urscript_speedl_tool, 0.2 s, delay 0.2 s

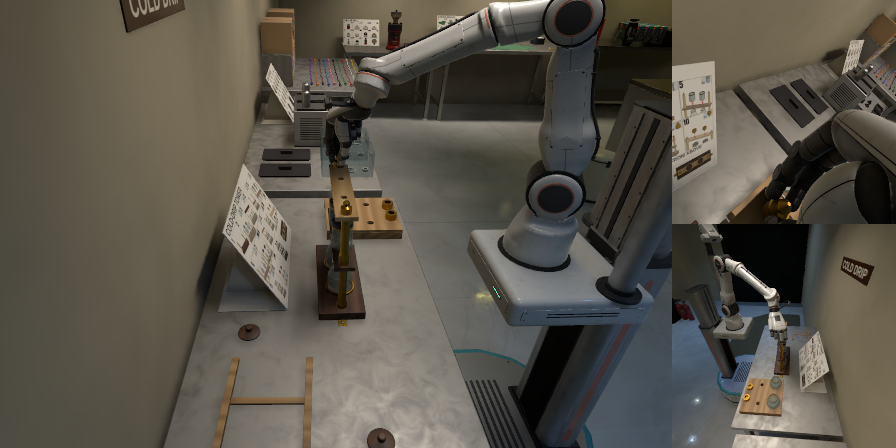R 23 487 1146, -1 100 0, -40 0 92, 15, tips 22 50 175, 34 86 178, 8 86 177, -15 61 79, -31 60 72. Base. Camera 840, 2 53 85, 100 -3 0

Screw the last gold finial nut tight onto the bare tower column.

speedl(in_tool([0.005, 0.006, 0.000, -0.03, 0.01, 1.86]), a=5)
rq_move(254)
set_thumb([0.000, 0.000, 0.000])
set_index([0.000, 0.000, 0.000])
set_middle([0.000, 0.000, 0.000])
set_ring([0.000, 0.000, 0.000])
set_little([0.000, 0.000, 0.000])
set_base([0.000, 0.000, 0.00])
